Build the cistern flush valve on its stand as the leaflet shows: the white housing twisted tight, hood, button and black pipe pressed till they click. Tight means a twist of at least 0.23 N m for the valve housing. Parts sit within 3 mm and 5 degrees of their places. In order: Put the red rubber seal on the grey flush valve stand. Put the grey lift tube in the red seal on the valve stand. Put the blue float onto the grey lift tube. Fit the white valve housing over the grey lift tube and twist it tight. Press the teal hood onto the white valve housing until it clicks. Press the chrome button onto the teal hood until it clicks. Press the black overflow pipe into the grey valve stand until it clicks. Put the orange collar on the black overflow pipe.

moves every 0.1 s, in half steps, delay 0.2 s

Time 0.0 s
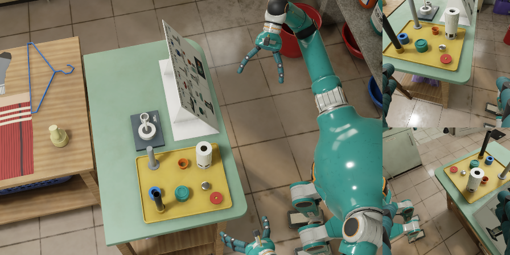C561 R553828480477566428405499530126t500425646i512574647m488574647e603849548 L534859352466558574592503539126t500575645i512426647m488426647e593881278

hold
R500496500 L500496500
R503486500e490494499 L500486500e504482498
R503472500e486484498 L501472501e508466497
R501462499e490470499 L503460500e508456497
R500452500499500501500e491460497 L501450499499500501500e504450498
R501444501e493454496 L500444500500500503500e504444498
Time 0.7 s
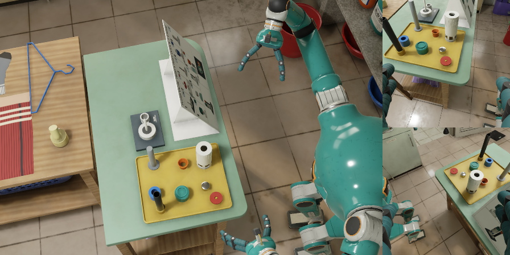C561 R553822480476566428405499530126t500425646i512574647m488574647e601846547 L534853352466558574592503539126t500575645i512426647m488426647e594874278

R503452500501500501500e494456497 L500450500e506448500
R501458499e500458500 L501456499e507454501
R500458500e506458500 L500456500e507454501
R501456501e506458500 L501456501e507454501
R503460500499500501500e506460500 L501460501499500501500e509456503
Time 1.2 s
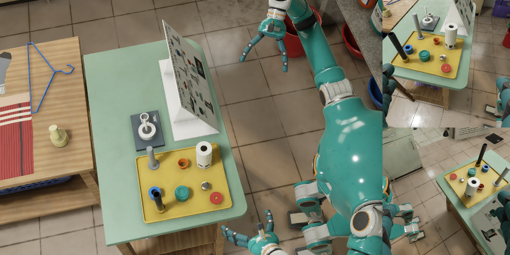C561 R554808480476566429405497530126t500425646i512574647m488574647e600833547 L534839352466558574592505539126t500575645i512426647m488426647e595860278

R503460500e510458501 L501460499e510456504
R503458500e510456501 L501458499e513454504
R503456500e511450500 L503456500e514450505
R500456500e516448501 L501456501e514448505
R500460500e518450501 L500460500e516452506
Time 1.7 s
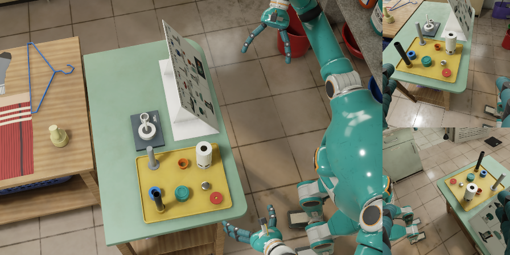C561 R554796480475565428405497530126t500425646i512574647m488574647e603821547 L535827352465558574592505539126t500575645i512426647m488426647e598847279

R499464499e518450501 L499464499e517454508
R496470499e521450501 L497470500e522454509
R494482500501500499500e524456501 L496484499500500497500e523462510
R492496500500500497500e508478500 L496502499501500496500e516480506
R490506499500500497500e494498497 L496510499
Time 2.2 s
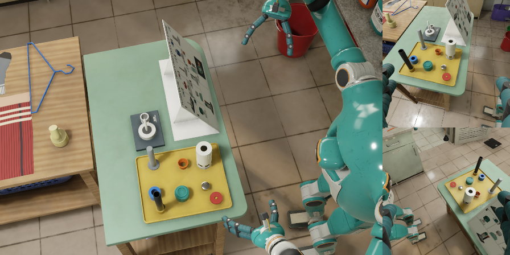C561 R554787480476565428405497530126t500425646i512574647m488574647e608807547 L534818352466558574592505539126t500575645i512426647m488426647e603834282

R493506499e493506499 L496508499
Re496500499
hold
hold
L501496501 B500499501
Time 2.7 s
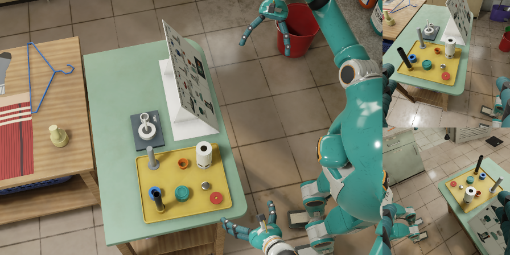C561 R552788480477566428405499530126t500425646i512574647m488574647e607807547 L533820352467558574592503539126t500575645i512426647m488426647e604834282

B501495505
B503489511
B505483518
B506478523
B507474527
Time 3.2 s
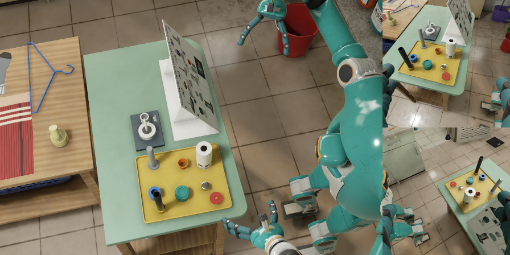C561 R549788481479566428404498527126t500425646i512574647m488574647e602807549 L534820352464558573591503542126t500575645i512426647m488426647e606834285

B508471531
B509469534
B510466536
B510465538
B510465538
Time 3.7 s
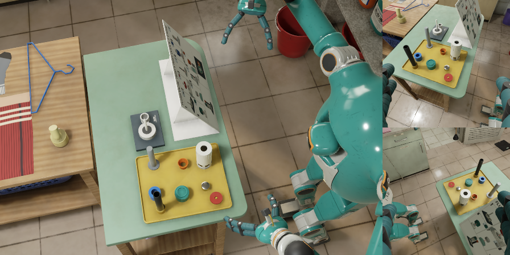C561 R534788485488566426401498515126t500425646i512574647m488574647e579807559 L535820355455558568585504552126t500575645i512426647m488426647e615834297

B510466536
B510468534
B509470532
B507473529
B506478524
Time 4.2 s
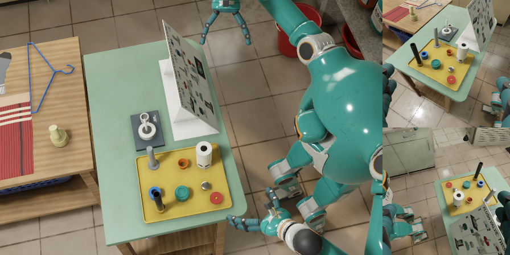C561 R517788487498566425400498501126t500425646i512574647m488574647e551807566 L535820359447558562577504564126t500575645i512426647m488426647e623834311

B505483519
B503488513
B502493507
hold
hold
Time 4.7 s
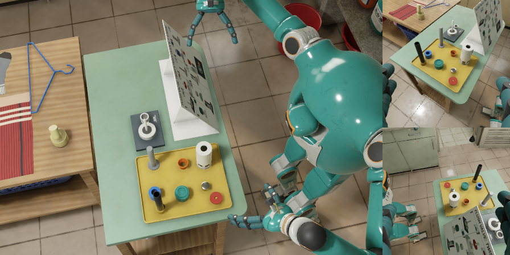C561 R509788487503566425400499495126t500425646i512574647m488574647e538807568 L536820360443558558573504568126t500575645i512426647m488426647e626834318

hold
hold
hold
R499518486503500500500t500503500i500497500m500497500
R502536469506500500500t500512500i500489500m500489500
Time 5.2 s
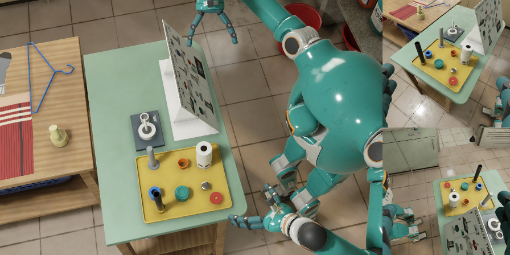C561 R509788487503566425400498495126t500425646i512574647m488574647e538807568 L536820360443558558573504568126t500575645i512426647m488426647e626834318

R502554450510500501500i500488500m500488500
R502568436513500501500t500510499i500489499m500489499
R503576429516498501500t500507499i500490499m500490499
R505580430518498501500t500506500i500489500m500489500e474484475 Le500500500
R503580429520500502500t500506500i500488500m500488500e445512454
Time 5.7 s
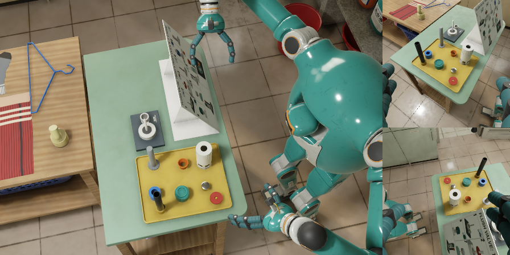C561 R510804473503573432400499494102t500439645i512558647m488558647e537803567 L536820360443558558573504568126t500575645i512426647m488426647e626834318

R503580426520500502500t500506500i500487500m500487500
R503580426520498502500t500507500i500488500m500488500
R504582428523498502500t500508500i500495500m500495500
R504580428523500502500t500509500i500495500m500495500
R503580429523500502500t500509500i500496500m500496500
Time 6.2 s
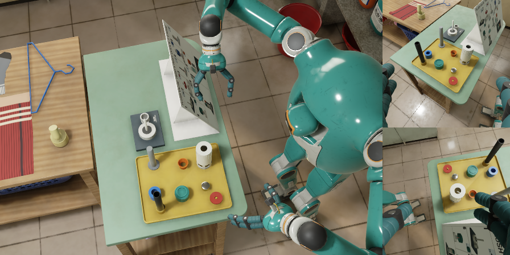C561 R510826453503585448400499493077t500448646i512542647m488542647e520810549 L536820360443558558573504568126t500575645i512426647m488426647e626834318

R503580429524498503500t500509500
R504580428524498503500t500501500i500496500m500496500
R504580428523500502500t500510499i500489499m500489499e470516403
R505580430523500502500t500502500i500499500m500499500e477514405
R503580432521500503500t500511499i500494499m500494499
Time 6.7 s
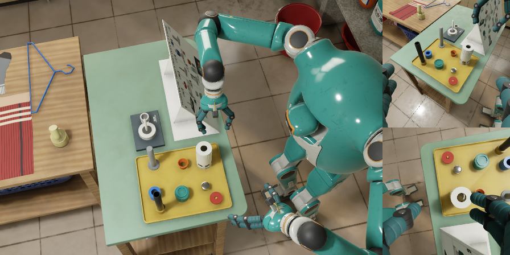C561 R511849434502595469400500492061t500458645i512536646m488536646e507817523 L536820360443558558573504568126t500575645i512426647m488426647e626834318

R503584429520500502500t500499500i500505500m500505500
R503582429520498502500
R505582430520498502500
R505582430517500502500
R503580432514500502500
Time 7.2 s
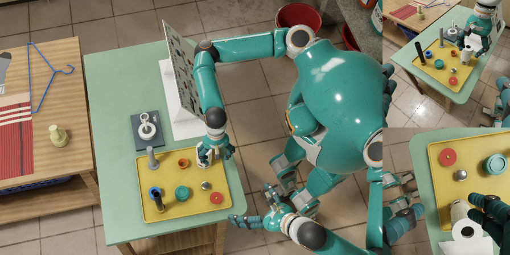C561 R512872415501599489400500491058t500462645i512537646m488537646e506825495 L536820360443558558573504568126t500575645i512426647m488426647e626834318

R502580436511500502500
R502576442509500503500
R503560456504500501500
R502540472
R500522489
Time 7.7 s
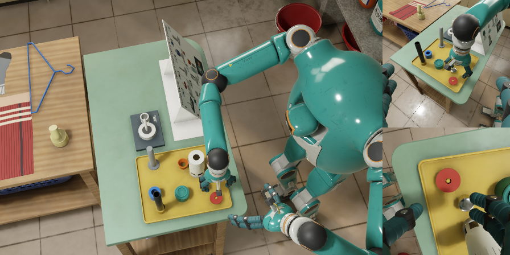C561 R512893399501600500400501491059t500461645i512538646m488538646e513832473 L536820360443558558573504568126t500575645i512426647m488426647e626834318

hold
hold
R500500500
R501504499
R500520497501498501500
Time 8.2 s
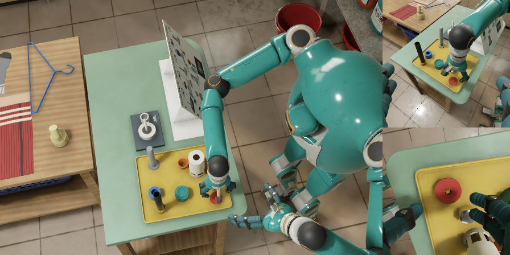C561 R512895397500600500400500491059t500461645i512538646m488538646e514834472 L536820360443558558573504568126t500575645i512426647m488426647e626834318

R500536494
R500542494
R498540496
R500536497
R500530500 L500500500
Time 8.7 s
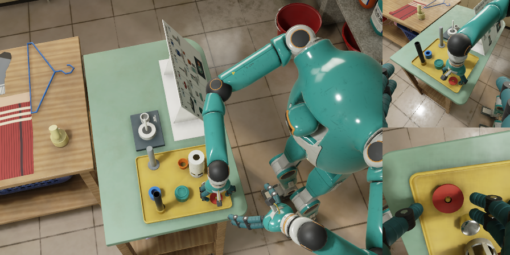C561 R512904396500600501400500490059t500461645i512538646m488538646e516838470 L536820360443558558573504568126t500575645i512426647m488426647e626834318

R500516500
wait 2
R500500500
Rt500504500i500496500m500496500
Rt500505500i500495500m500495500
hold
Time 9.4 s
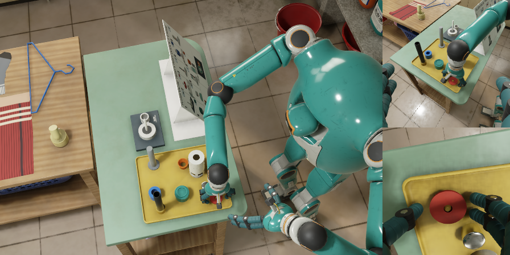C561 R512908396500600500400500490059t500461645i512537646m488537646e517839469 L536820360443558558573504568126t500575645i512426647m488426647e626834318

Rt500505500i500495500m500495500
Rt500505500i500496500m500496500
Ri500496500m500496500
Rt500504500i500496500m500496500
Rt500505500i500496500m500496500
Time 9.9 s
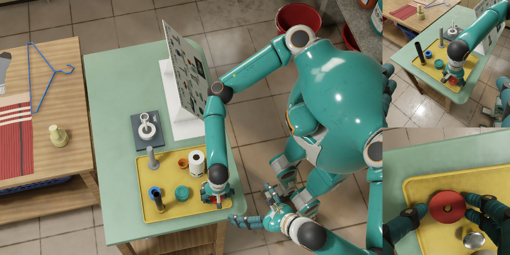C561 R512908396500600500400500490044t500469645i512530646m488531646e517839469 L536820360443558558573504568126t500575645i512426647m488426647e626834318

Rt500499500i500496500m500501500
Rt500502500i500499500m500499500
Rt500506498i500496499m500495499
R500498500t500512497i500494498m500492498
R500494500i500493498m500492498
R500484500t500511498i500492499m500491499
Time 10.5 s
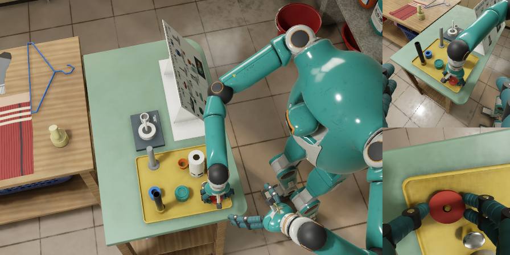C561 R512908396500600500400500490041t500471645i512528646m488530646e517839469 L536820360443558558573504568126t500575645i512426647m488426647e626834318

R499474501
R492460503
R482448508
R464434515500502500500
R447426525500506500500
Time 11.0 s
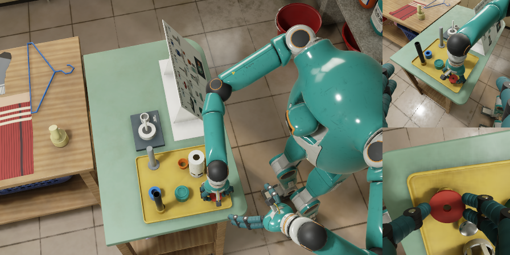C561 R510899397500600500400500490040t500471645i512528647m488529647e514835471 L536820360443558558573504568126t500575645i512426647m488426647e626834318

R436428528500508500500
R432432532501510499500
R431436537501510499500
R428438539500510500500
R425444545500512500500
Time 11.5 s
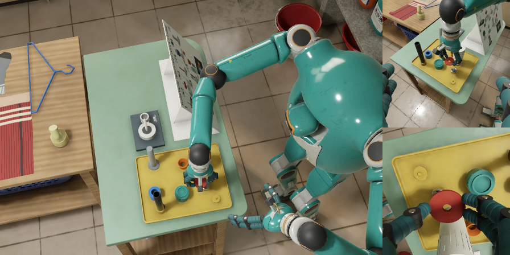C561 R493880405500600500400500498040t500471645i512528647m488529647e509823478 L536820360443558558573504568126t500575645i512426647m488426647e626834318

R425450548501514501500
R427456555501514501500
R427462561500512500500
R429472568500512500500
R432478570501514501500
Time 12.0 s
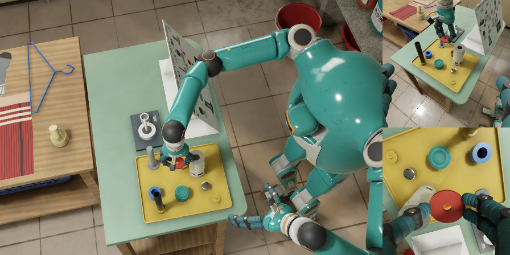C561 R473867419500600500400500510040t500471645i512528647m488529647e507815485 L536820360443558558573504568126t500575645i512426647m488426647e626834318

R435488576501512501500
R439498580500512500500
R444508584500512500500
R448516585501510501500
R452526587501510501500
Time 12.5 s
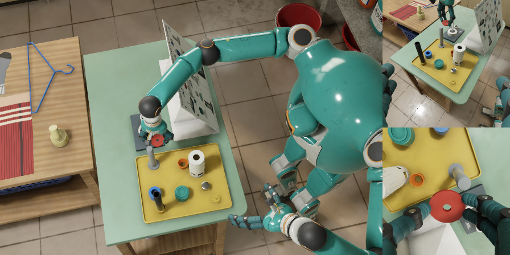C561 R456864441500600500402500522040t500471645i512527647m488529647e505813496 L536820360443558558573504568126t500575645i512426647m488426647e626834318

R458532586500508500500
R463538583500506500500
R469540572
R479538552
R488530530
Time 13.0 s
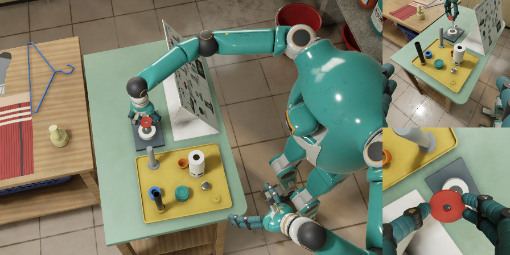C561 R445873463500600500404500528039t500471645i512527647m488529647e505817507 L536820360443558558573504568126t500575645i512426647m488426647e626834318

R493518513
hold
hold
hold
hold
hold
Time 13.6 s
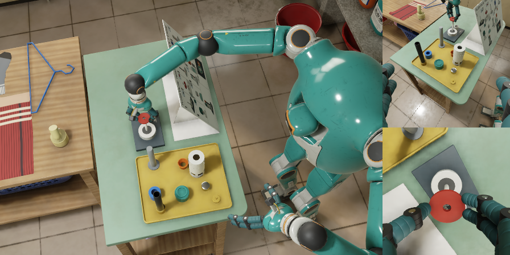C561 R443878467500600501404500528039t500471645i512527647m488529647e505819508 L536820360443558558573504568126t500575645i512426647m488426647e626834318

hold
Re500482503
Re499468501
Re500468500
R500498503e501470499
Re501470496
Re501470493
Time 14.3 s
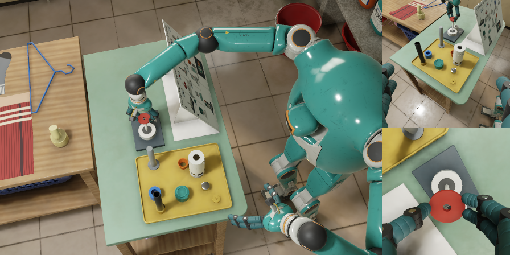C561 R443878467500600501404500528039t500471645i512527647m488529647e505812508 L536820360443558558573504568126t500575645i512426647m488426647e626834318

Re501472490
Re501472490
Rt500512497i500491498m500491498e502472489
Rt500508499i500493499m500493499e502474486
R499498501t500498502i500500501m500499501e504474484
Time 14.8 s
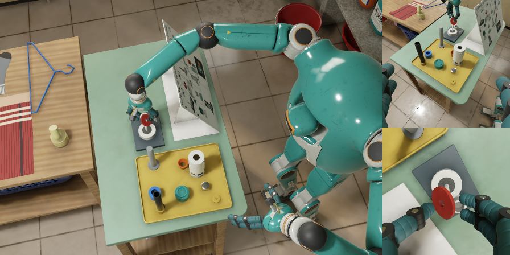C561 R443878467500600501404500528025t500480644i512522645m488522646e505805506 L536820360443558558573504568126t500575645i512426647m488426647e626834318

Rt500499503i500499502m500498502e504476484
Rt500500502i500499501m500498501e504478481
Rt500503501i500497501m500496501e505480480
Rt500505500i500495500m500495500e505480480
Rt500505500i500495500m500495500
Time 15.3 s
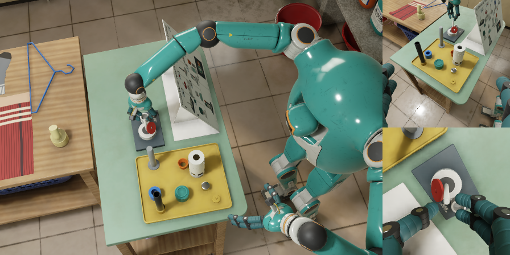C561 R443878467500600500404500528019t500482645i512518646m488518647e506798501 L536820360443558558573504568126t500575645i512426647m488426647e626834318

R500500500t500505500i500495500m500494500
Rt500505500i500495500m500495500
Rt500505500i500495500m500495500
Rt500505500i500495500m500494500
R501498499500502500500t500494500i500503500m500504500
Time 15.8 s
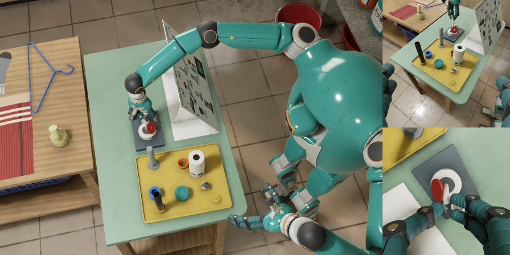C561 R443878467500600500404500528005t500489645i512512647m488511647e506797499 L536820360443558558573504568126t500575645i512426647m488426647e626834318

R505490491499506504500t500484500i500513500m500514500
R511480480496512510500t500476500i500522500m500521500e506470520
R513468468494518516500t500474500i500524500m500524500e508464529
R516462463492524517500i500520500m500520500e512458528
R517462461492528520500e513456521
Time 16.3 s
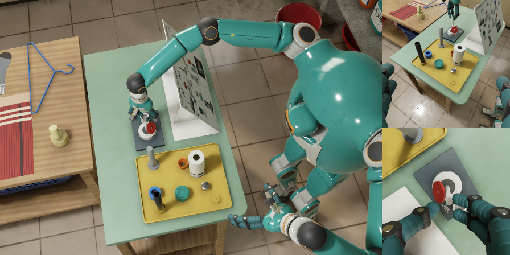C561 R445874464495600499406496534031t500475646i512523647m488523647e508791503 L536819360443558558573504568126t500575645i512426647m488426647e626834318

R516464463492528520500e513462518
R516466463491528522500e512468514
R516470465491528522500t500499500e513470509
R516468465491528522500e514466499
R517472467491530522500e512470492
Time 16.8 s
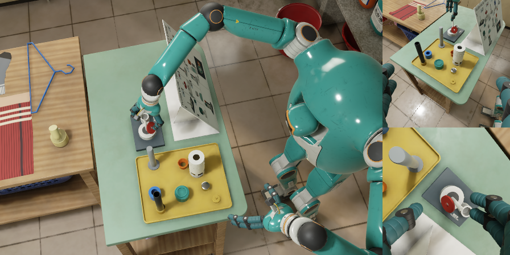C561 R448865454475597495420482558061t500461646i512539647m488539647e511781507 L536820360443558558573504568126t500575645i512426647m488426647e626834318

R517476467492530520500e508480491
R514474467491528519500e507484490
R516482471492526517500e504490487
R517484475494522516500e505488486
R518492481495518514500
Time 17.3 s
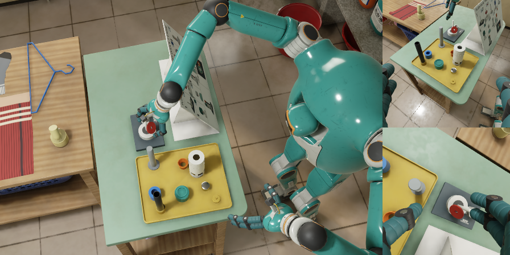C561 R452857445456590497443474578062t500460646i512539647m488539647e514775505 L536820360443558558573503568126t500575645i512426647m488426647e626834318

R515498487496516513500
R515506490496516510500
R515510495496514510500
R517518502495516512500e498504493
R516524506495520514500e491518497
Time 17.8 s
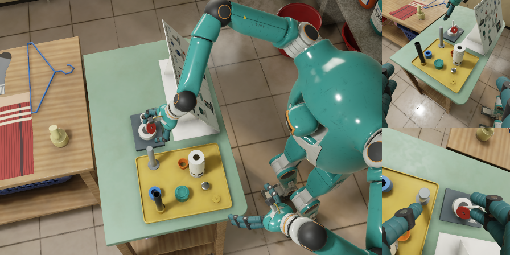C561 R457856441445584502460472587062t500460646i512539647m488539647e515773500 L536820360443558558573504568126t500575645i512426647m488426647e626834318

R515532511494524516500
R515536514492526520500
R515538516491528522500
R513540521492528520500
R509542522492528520500
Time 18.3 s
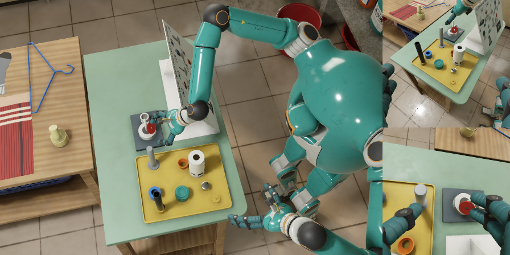C561 R461864443434574510484473595062t500460646i512539647m488539647e513778496 L536820360443558558573504568126t500575645i512426647m488426647e626834318

R506542522491528522500
R506544522492528523500
R507544525492528523500
R504548528492530520500
R498552531492528520500e493552469
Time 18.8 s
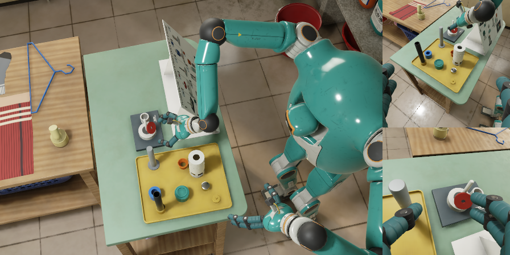C561 R463875450424561524515481597062t500460646i512539647m488539647e510789488 L536820360443558558573504568126t500575645i512426647m488426647e626834318

R490558534494524519500e491560483
R483560536495518514500e485570508
R477550531e488556519
R477532522499502501500
R485510510
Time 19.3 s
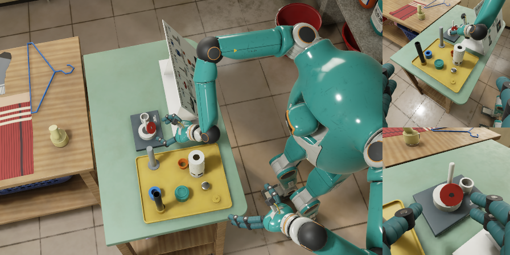C561 R460890460422551537538490592062t500460646i512539647m488539647e507805487 L536820360443558558573503568126t500575645i512426647m488426647e626834318

R497508506
hold
hold
R486510506
R474520514
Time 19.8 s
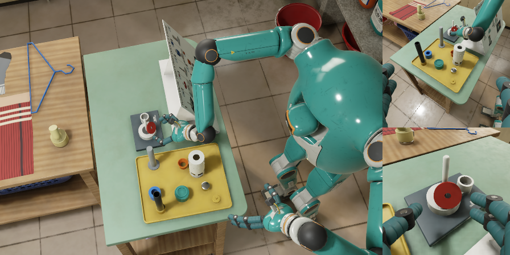C561 R458893462422551537538491592062t500460646i512539647m488539647e507806488 L536820360443558558573504568126t500575645i512426647m488426647e626834318

R472520515
R476516511
R481514509
R483512509
R489506506
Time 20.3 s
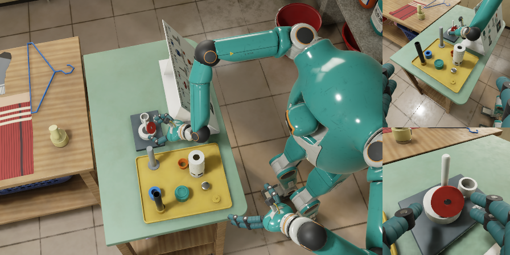C561 R451897465422551537538491592062t500460646i512539647m488539647e506810489 L536820360443558558573504568126t500575645i512426647m488426647e626834318

hold
hold
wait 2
Rt500504500i500496500m500496500
Rt500505500i500495500m500495500
Rt500505500i500495500
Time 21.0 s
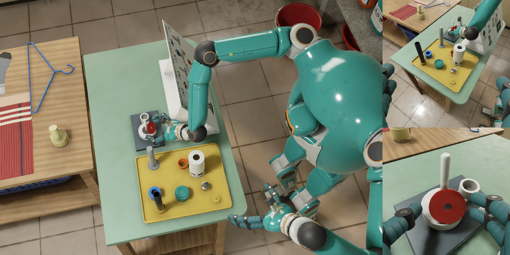C561 R450898466422551537538491592061t500460646i512539647m488539647e506811490 L536820360443558558573504568126t500575645i512426647m488426647e626834318

Rt500505500i500495500m500495500
Rt500505500i500495500m500495500
Rt500505500i500495500m500494500
Rt500505500i500495500m500494500
Rt500505500i500495500m500494500
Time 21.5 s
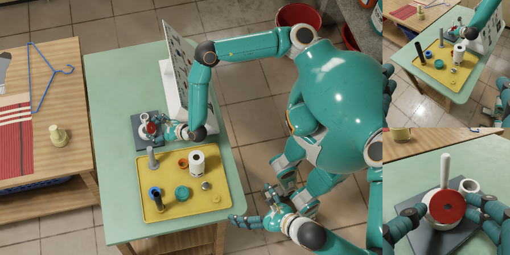C561 R450898466422551537538491592046t500468646i512531647m488531647e506811490 L536820360443558558573504568126t500575645i512426647m488426647e626834318

Rt500501500i500499500m500499500
Rt500505499i500496499m500496499
R501500499t500510497i500493498m500493498
R506492497t500512497i500491498m500491498
R510482495
R508480494499506499500t500512497i500491498m500491498
R507484496496512496500
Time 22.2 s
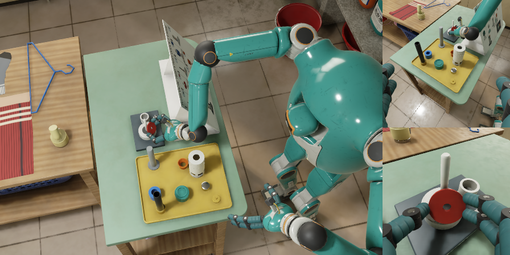C561 R450897465422551537538491592041t500471645i512529647m488529647e506809490 L536820360443558558573504568126t500575645i512426647m488426647e626834318

R505482494491518489500
R505476494488524483500
R504472496485526481500
R503472497481524479500
R500470497478522477500
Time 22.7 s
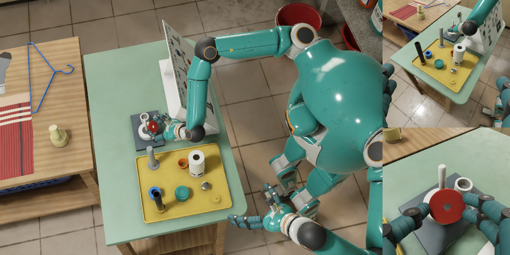C561 R453891464434561544551494586041t500471645i512529647m488529647e506805491 L536820360443558558573504568126t500575645i512426647m488426647e626834318

R499470499478520477500
R496472502477518478500
R493474502475516477500
R492474503476516475500
R492474503476514475500
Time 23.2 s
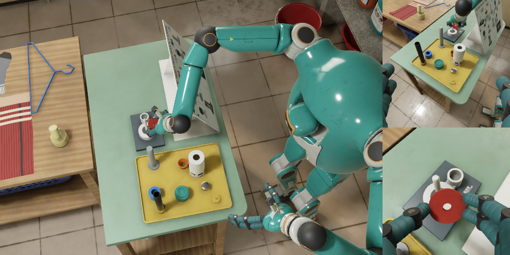C561 R453884464457581539566498575041t500471645i512529647m488529647e506800500 L536820360443558558573504568126t500575645i512426647m488426647e626834318

R489476503478512477500
R487478505478510480500
R486482506481506482500
R483484506484504482500
R483488506485504484500
